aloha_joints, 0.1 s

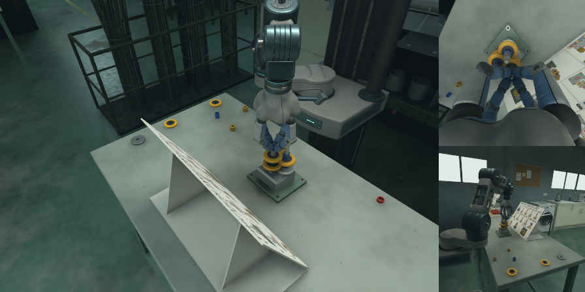R joints 40 -88 21 86 0 73 47, 465 197 1009, 0 0 -100, 100 1 0, 12, tips 0 -16 156, 16 0 156, 0 15 156, -15 0 156. Torso joints 573. Base. Camera 894 598 1503, -41 -64 -65, -80 59 -6
[0.703, -1.536, 0.361, 1.498, 0.003, 1.277, 0.820, 0.07, 0.000, -0.016, 0.156, 0.016, 0.000, 0.156, 0.000, 0.015, 0.156, -0.015, 0.000, 0.156, 0.573, 0.000, 0.000, 0.000]

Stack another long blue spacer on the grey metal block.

[0.713, -1.545, 0.377, 1.525, 0.002, 1.233, 0.821, 0.00, 0.000, -0.003, 0.149, -0.006, 0.000, 0.144, 0.000, -0.006, 0.144, 0.007, 0.000, 0.143, 0.573, 0.000, 0.000, 0.000]
